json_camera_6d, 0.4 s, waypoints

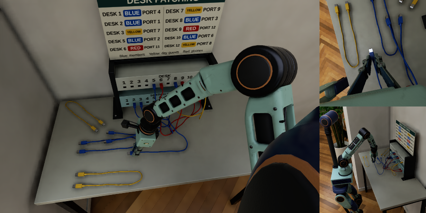R -105 194 826, -33 63 70, -12 -77 63, 13. Base. Camera 820, 2 -64 -77
{"arm": {"position": [-0.105, 0.194, 0.826], "rotation": [-0.936, -0.118, -0.330, -0.124, -0.768, 0.628], "gripper": 0.013}, "base": [0.000, 0.000, 0.000]}

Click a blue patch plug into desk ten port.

{"arm": {"position": [-0.033, 0.127, 0.769], "rotation": [-0.916, -0.390, -0.098, 0.249, -0.741, 0.623], "gripper": 0.000}, "base": [0.000, 0.000, 0.000]}
